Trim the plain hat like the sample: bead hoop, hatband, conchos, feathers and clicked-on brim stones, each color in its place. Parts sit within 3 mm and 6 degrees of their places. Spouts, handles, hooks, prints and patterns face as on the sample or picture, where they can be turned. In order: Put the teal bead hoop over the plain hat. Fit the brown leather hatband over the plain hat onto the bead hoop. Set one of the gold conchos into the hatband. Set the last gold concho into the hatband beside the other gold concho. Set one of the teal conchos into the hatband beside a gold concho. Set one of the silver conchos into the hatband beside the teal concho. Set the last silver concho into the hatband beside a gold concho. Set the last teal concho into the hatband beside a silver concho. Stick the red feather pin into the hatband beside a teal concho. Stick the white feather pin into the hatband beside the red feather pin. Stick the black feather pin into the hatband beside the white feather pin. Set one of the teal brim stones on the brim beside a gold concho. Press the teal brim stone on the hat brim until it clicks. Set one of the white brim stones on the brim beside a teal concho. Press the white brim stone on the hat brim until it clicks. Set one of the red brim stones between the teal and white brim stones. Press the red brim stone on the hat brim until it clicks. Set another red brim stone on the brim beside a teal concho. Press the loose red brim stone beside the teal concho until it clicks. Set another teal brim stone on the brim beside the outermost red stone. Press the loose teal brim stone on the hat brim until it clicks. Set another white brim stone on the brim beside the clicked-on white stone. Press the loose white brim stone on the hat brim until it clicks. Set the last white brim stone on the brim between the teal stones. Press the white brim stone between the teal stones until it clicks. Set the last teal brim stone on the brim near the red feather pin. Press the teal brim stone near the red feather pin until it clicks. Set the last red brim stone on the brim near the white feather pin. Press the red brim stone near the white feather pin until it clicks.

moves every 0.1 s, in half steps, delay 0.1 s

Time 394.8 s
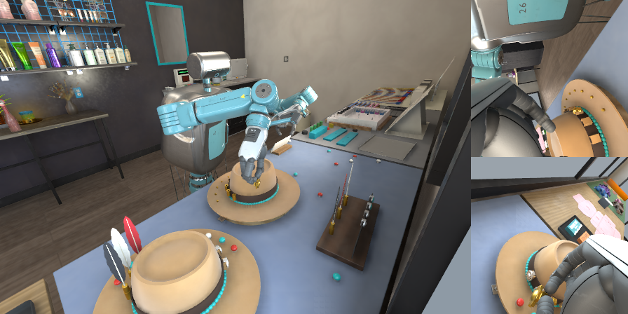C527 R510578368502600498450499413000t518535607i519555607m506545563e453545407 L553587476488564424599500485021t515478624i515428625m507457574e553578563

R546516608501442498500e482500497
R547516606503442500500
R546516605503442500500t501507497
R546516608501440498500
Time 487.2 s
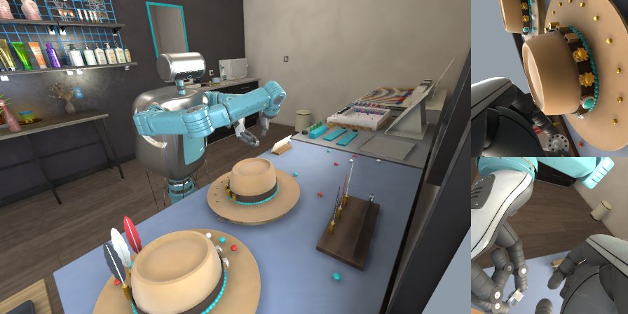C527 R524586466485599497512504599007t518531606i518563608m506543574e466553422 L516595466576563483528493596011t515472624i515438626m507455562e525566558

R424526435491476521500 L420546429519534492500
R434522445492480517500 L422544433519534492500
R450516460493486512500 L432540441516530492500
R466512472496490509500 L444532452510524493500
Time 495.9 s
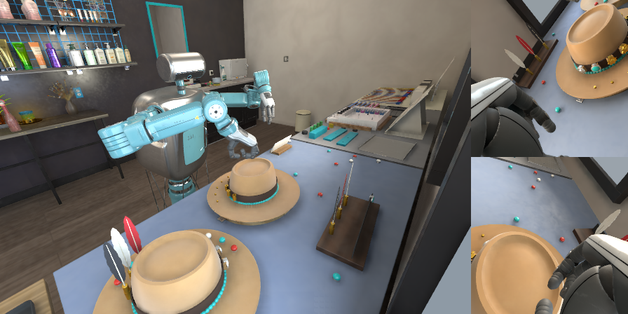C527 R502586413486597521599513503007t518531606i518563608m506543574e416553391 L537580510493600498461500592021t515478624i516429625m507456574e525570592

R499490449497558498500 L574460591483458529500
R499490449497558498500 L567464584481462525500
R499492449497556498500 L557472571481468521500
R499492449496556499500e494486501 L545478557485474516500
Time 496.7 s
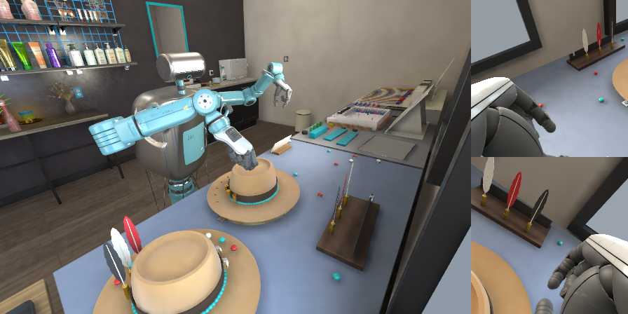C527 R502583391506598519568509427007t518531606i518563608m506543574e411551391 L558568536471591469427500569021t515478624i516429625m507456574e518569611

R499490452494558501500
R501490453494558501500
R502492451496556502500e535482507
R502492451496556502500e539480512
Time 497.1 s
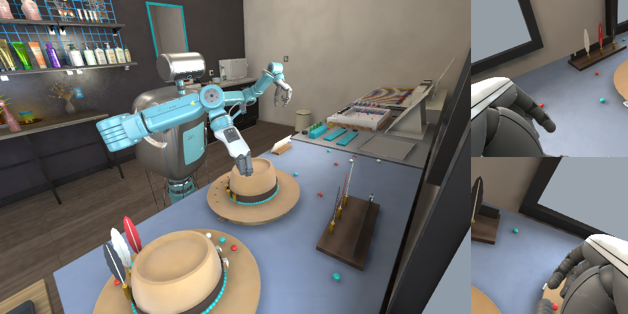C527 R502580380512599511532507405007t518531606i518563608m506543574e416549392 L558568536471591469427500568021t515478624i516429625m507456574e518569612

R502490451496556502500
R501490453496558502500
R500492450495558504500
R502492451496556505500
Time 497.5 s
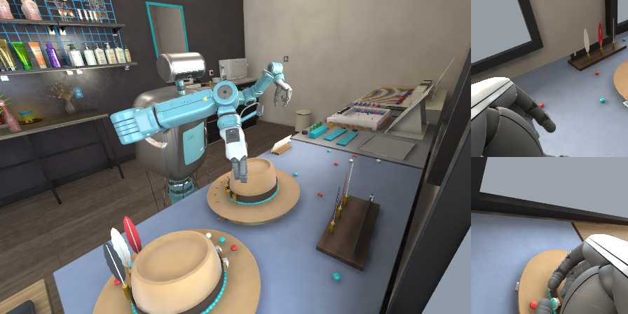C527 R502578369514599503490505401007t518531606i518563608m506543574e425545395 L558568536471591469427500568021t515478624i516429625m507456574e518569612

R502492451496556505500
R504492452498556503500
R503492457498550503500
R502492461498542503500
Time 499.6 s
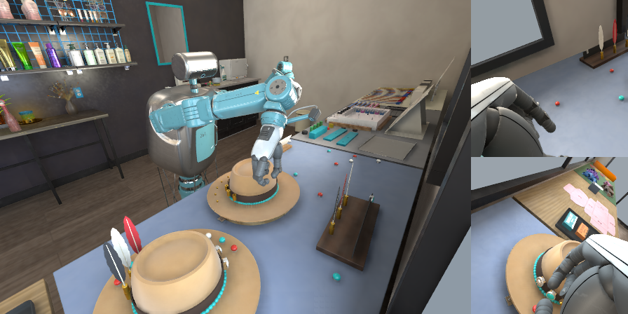C527 R520576360508599494434501425007t518531606i518563608m506543574e469543417 L575568543471591469427500568021t515478624i516429625m507456574e533569618

B541543500
B543545500
B545547499
B547548499
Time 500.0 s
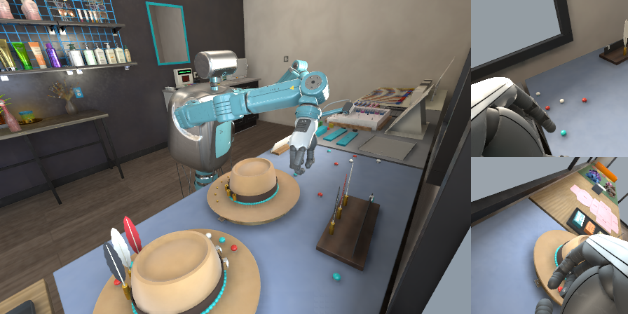C527 R545576371508599493433501425007t518531606i518563608m506543574e493543427 L600568553471591469427500569021t515478624i516429625m507456574e558569628

R500500500 B547548500
B546547500
B545546499
B542544499
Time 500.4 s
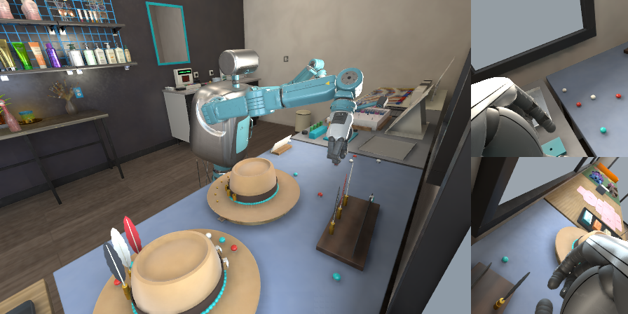C527 R573576382508599493433501425007t518531606i518563608m506543574e520543439 L628568565471591469427500569021t515478624i516429625m507456574e586569639

B539541500
B536537500
B532532500
B527527500
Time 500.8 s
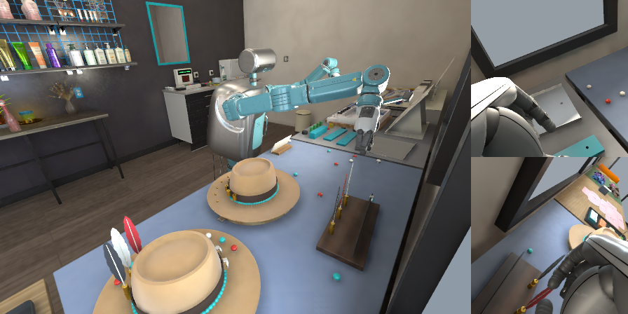C527 R595575391508599493433501426007t518531606i518563608m506543574e544543448 L651568574471591469427500569021t515478624i516429625m507456574e610569649

B521522500
B515517500
B509510500
hold
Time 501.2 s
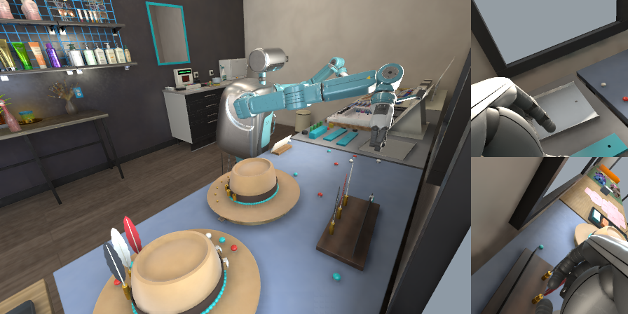C527 R607576396508599493433501426007t518531606i518563608m506543574e557543454 L663568579471591469427500569021t515478624i516429625m507456574e623569654

hold
hold
hold
hold
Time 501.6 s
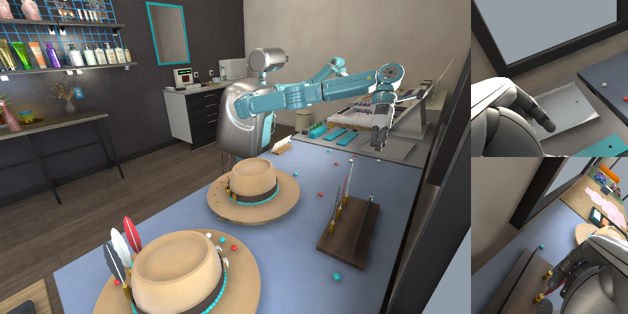C527 R607575396508599493433501426007t518531606i518563608m506543574e558543454 L663568579471591469427500569021t515478624i516429625m507456574e624569655

hold
hold
R500514500
R501532498
R501556498
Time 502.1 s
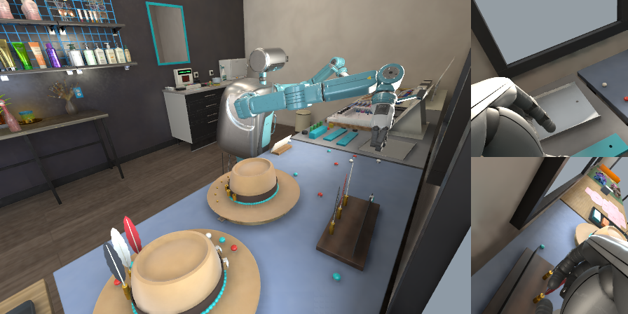C527 R607576396508599493433501426007t518531606i518563608m506543574e558544454 L663568579471591469427500569021t515478624i516429625m507456574e624569655

R501574498
R502592497
R502602497
R504596498
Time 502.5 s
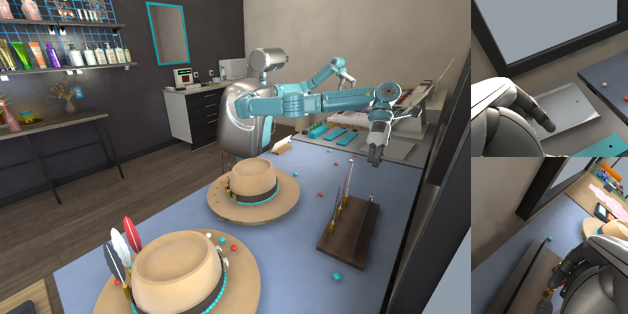C527 R608592396508599493433501426007t518531606i518563608m506543574e555551449 L663568579471591469427500569021t515478624i516429625m507456574e624569655

R503580500
R501558498
R501538498
R500518500
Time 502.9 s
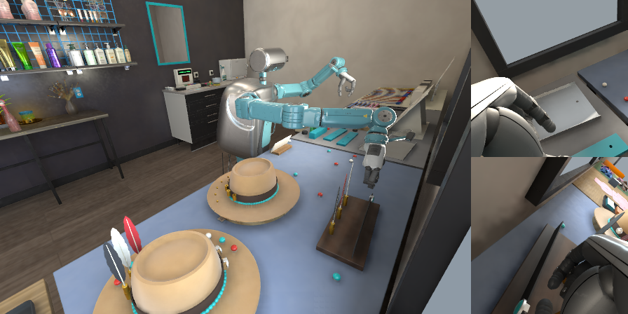C527 R608609395508599493433501426007t518531606i518563608m506543574e554560448 L663568579471591469427500569021t515478624i516429625m507456574e624569655

R500506500
hold
hold
R500514500e502498501
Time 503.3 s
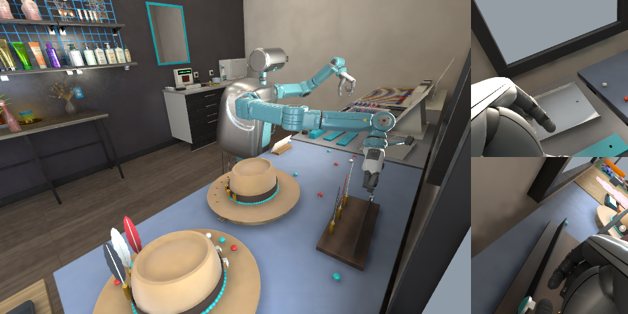C527 R608611395508599494433501426007t518531606i518563608m506543574e555561448 L663568579471591469427500569021t515478624i516429625m507456574e624569655

R500528500
R500532500
R500530500
R500524500
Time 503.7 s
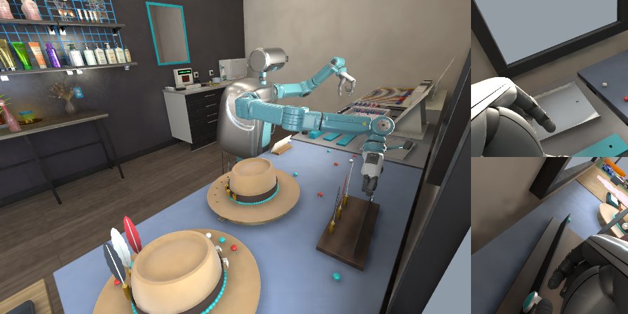C527 R608616395508599494433501426007t518531606i518563608m506543574e555563448 L663568579471591469427500569021t515478624i516429625m507456574e624569655

R500518500
R500508500
R500502500
hold
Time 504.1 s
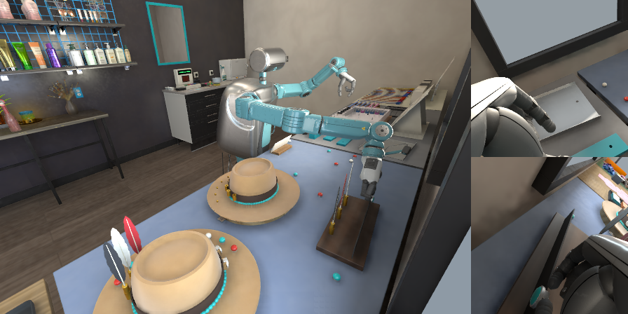C527 R608620395508599493433501426007t518531606i518563607m506543574e555565449 L663568579471591469427500569021t515478624i516429625m507456574e624569655

hold
Rt500505500i501495500
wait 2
Ri500496500
Ri500496500
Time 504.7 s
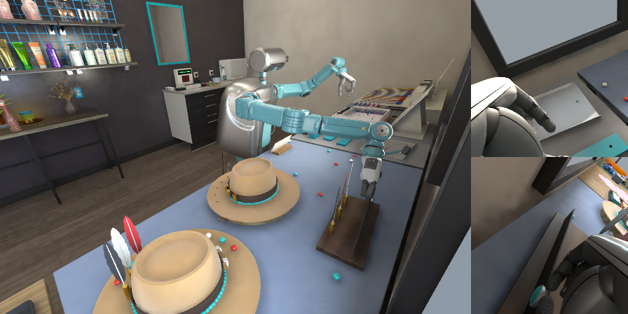C527 R608620395508599493433501426001t518535606i519559607m506543574e555565449 L663568579471591469427500569021t515478624i516429625m507456574e624569655

Rt500501500i500501500
Rt500502500
Rt500503500
hold
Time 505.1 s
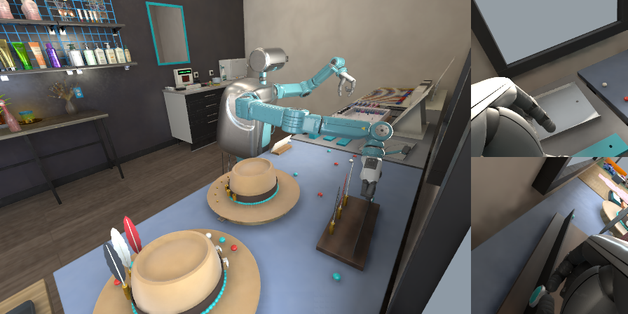C527 R608620395508599494433501426000t518537606i519558608m506543574e555565449 L663568579471591469427500569021t515478624i516429625m507456574e624569655

Rt500502500
Rt500503500
hold
hold
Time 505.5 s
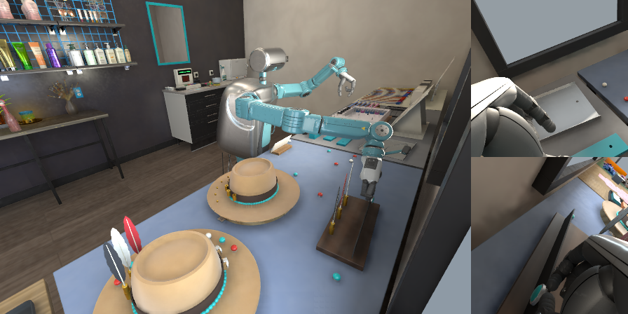C527 R608620395508599493433501426000t518539606i519560608m506543574e555565449 L663568579471591469427500569021t515478624i516429625m507456574e624569655

Rt500503500
Rt500498500
Rt500500499i500497499
Rt500501498i500496498m500500497
Rt500502499
R500498500t500503499m500500497 L500502497501504498500
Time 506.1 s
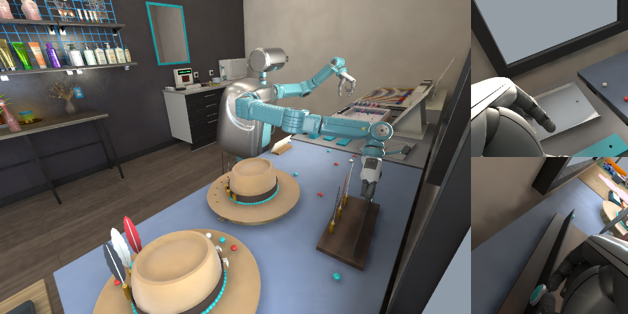C527 R608620395508599493433501426000t518538605i518559607m506543572e555565449 L663568579471591469427500569021t515478624i516429625m507456574e624569655

R500490500m500500497 L499502492504510495500
R500482500t501504498i501496498m500500497 L498506483510520490500
R500478500t501505498m500500497 L497508478514530485500
R502472501i501495498m500500497 L495512471516538479500
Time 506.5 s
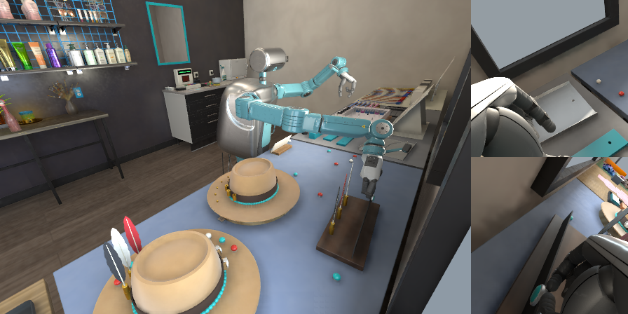C527 R608617395508599493433501426000t518539606i518559607m506543568e555564448 L663569577473593477435500576021t515478624i516429625m507456574e625569652

R502464504500498500500m500500497 L494514468515544477500
R507462520500490500500m500500497 L493514467515548474500
R514472544500476500500m500501498 L491514466512548471500
R526482568498462499500 L491514466509548469500
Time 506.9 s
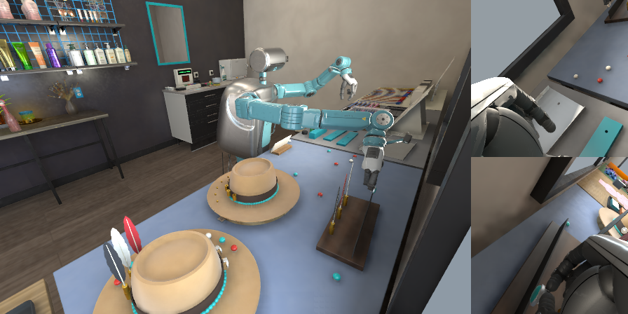C527 R609610398509599494437501422000t518539606i518559608m506543565e553560447 L662572571486599494463500593021t515478624i516429625m507456574e629568644

R533486585500454497500e466482479 L491516468507548468500
R536486598501448498500t501506497m500501499 L491516468506548469500
R538488602501444498500 L490516470503548470500
R540486603501442498500 L490516470499548469500
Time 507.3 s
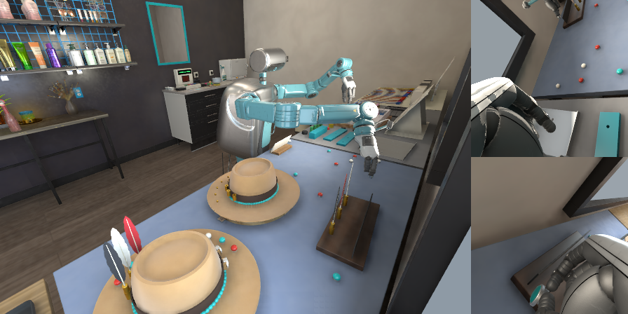C527 R616607417512599497468501405000t518539606i518559608m506545563e546557443 L661575564508600500498500600021t515478624i516429625m507456574e631569638

R541486604501442498500 L492516471496548469500
R540486603501444498500e506488505 L493516472493548470500
R540488603501444498500e510486507 L492518474490548470500
R538488605501442498500e511488508 L491518473487548470500
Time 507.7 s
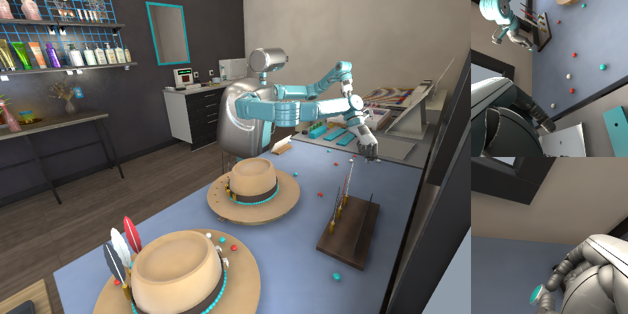C527 R625604439513599502510500400000t518539606i518559608m506545563e545555443 L660579557529595490533500594021t515478624i516429625m507456574e631572635

R540488603501442498500 L492518474485548473500
R541486601502444497500 L494518475482548474500
R541486604504444498500 L495520476481548475500
R540486603503444500500e527496518 L497518475478548476500
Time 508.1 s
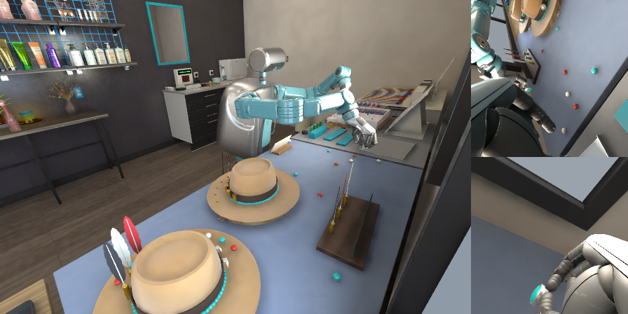C527 R634601462512599508550501413000t518539606i518559608m506545563e549554445 L659582551540585466564500577021t515478624i516429625m507456574e630578635

R541488601501442498500e527490521 L498518476476548479500
R541488601502442497500 L500518477476546482500
R541486604504444498500 L499516479477540485500
R540486603503444500500 L499514482481532488500
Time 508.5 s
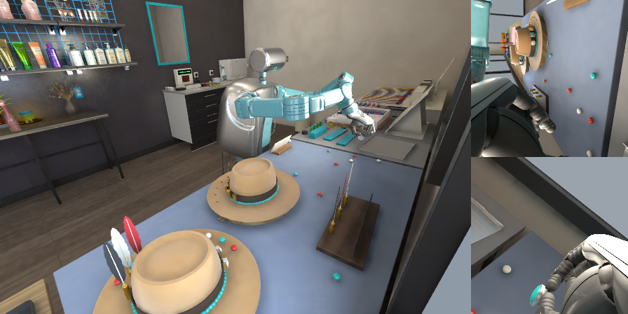C527 R642599484509599514581501442000t518539606i518559608m506545563e556553450 L658586545535572440586500550021t515478624i516429625m507456574e629584633

R542486603503442500500 L500510487488524493500
R541488601503442500500e544502544 L500504493492514497500
R541488601503444500500e546500552 L500502497e500498503
R541486601502446497500e546504558 L500500500498500499500
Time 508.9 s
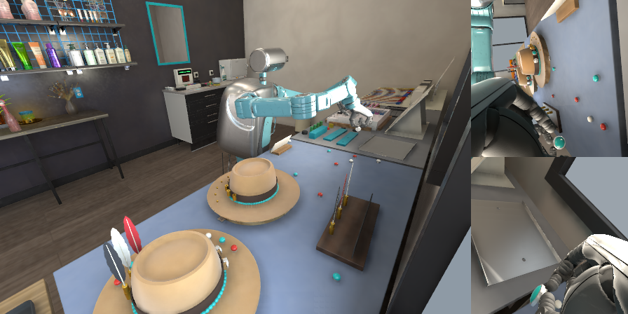C527 R651596506501598517598502481000t518539606i518559608m506545563e565554458 L657587542528564429593500537021t515478624i516429625m507456574e628588629

R539486597504448498500e546508565
R533490585503452500500 L500502500
R528492572501460498500
R520494553501470498500
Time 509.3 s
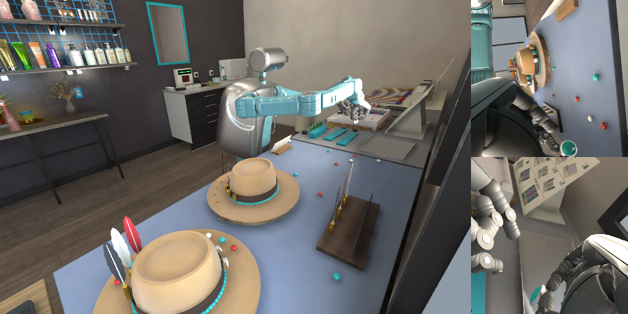C527 R659593526495598519598502517000t518539606i518559608m506545563e575555472 L657587542529564429593500537021t515478624i516429625m507456574e628587630

R513494535500480500500
R507498520500488500500
hold
R502500501
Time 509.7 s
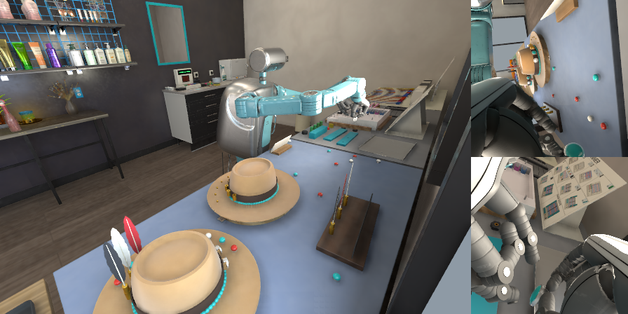C527 R661592533492598518595502530000t518539606i518559608m506545563e579556481 L657587542529564429593500537021t515478624i516429625m507456574e628587630

hold
hold
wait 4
B499498500
B495494500
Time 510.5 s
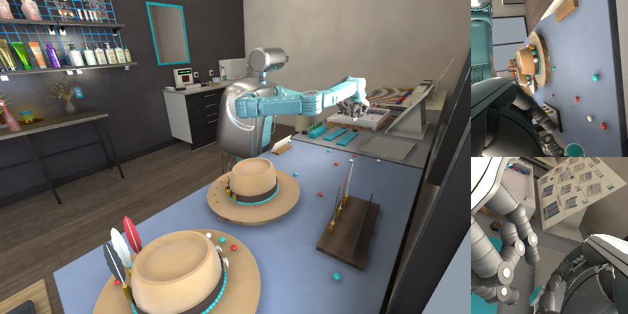C527 R661592533493598518595501530000t518539606i518559608m506545563e579556481 L657587542529564429593500537021t515478624i516429625m507456574e628587630

L497500500 B491489500
B486483500
L498500499 B482477500
B477472500
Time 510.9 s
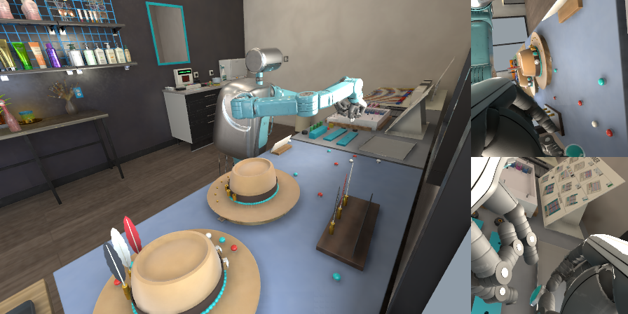C527 R655593529493598518595502530000t518539606i518559608m506545563e574556478 L651587539528564429593500537021t515478624i516429625m507456574e623587627

B473468500
B470463500
B467459500
B464455501
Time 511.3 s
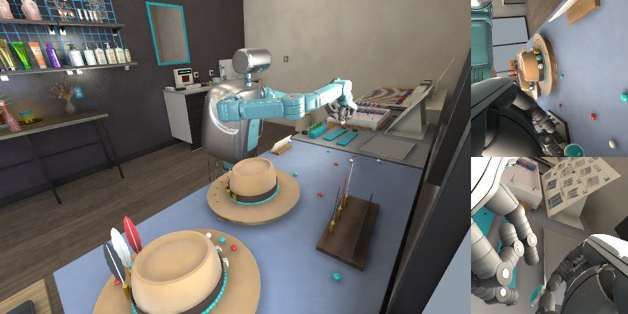C527 R637592520493598518595502530000t518539606i518559608m506545563e558556470 L633587529528564428593500537021t515478624i516429625m507456574e606587619

B461452501
B459450500
B458448500
B457447500
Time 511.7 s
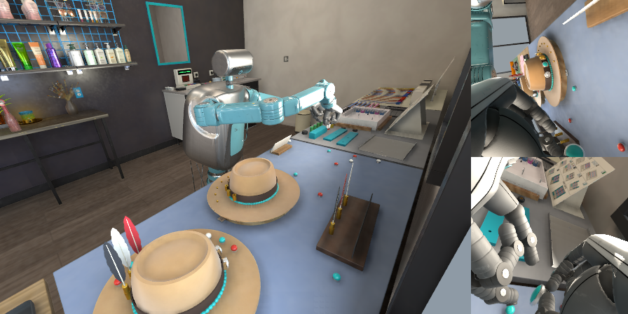C527 R612592507493598518595501530000t518539606i518559608m506545563e534556457 L608587517529564429593500537021t515478624i516429625m507456574e582587606

B457446500
B457446500
B457447500
B458449500
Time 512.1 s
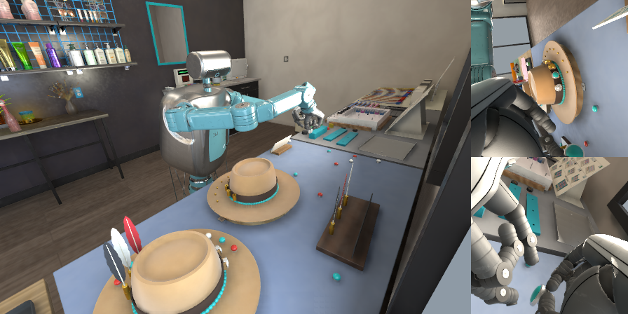C527 R584592493493598518595501530000t518539606i518559608m506545563e506556443 L580587502529564429593500537021t515478624i516429625m507456574e555587592

B460451501
B462453501
B464455500
B467459500
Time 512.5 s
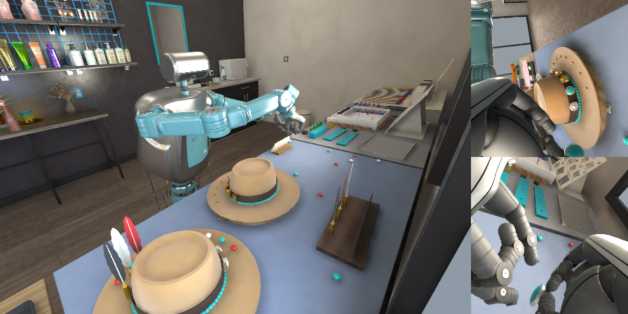C527 R559592480493598518595501531000t518539606i518559608m506545563e481556430 L555587489529564429593500538021t515478624i516429625m507456574e529587579

B470464500
B474468500
B478473500
B482478500
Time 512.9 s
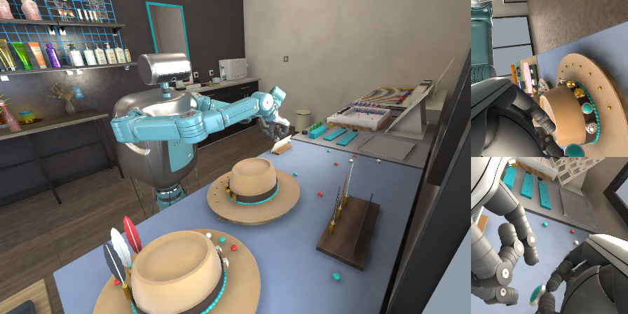C527 R541592471493598518595501531000t518539606i518559608m506545563e461556420 L537587480529564429593500538021t515478624i516429625m507456574e510587569

B487484500
B492489500
B496495500
hold
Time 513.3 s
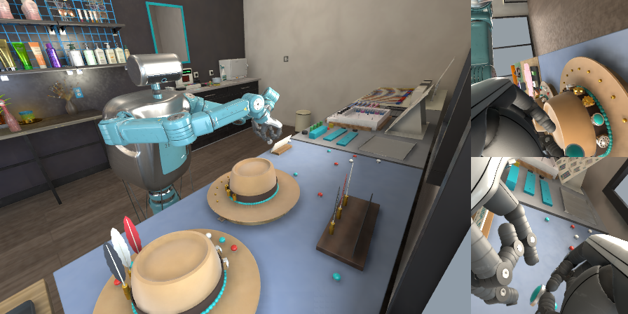C527 R534592466493598518595501531000t518539606i518559608m506545563e453556415 L530587476529564429593500538021t515478624i516429625m507456574e501587564

hold
hold
hold
hold
